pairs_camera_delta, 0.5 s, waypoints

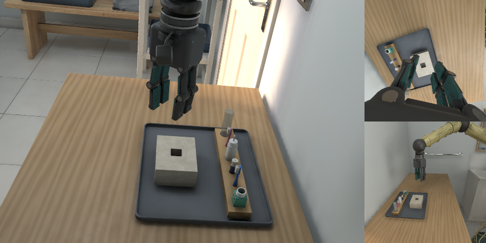R -22 -38 693, -11 81 57, -83 -39 39, 40. Base. Camera 582, 10 -82 -57

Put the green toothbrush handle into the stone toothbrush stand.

position x=+145 y=+109 z=-13 rotation rx=+3.6 ry=-28.3 rz=-20.2 | base forward=+0 left=+0 turn_left=+0.0
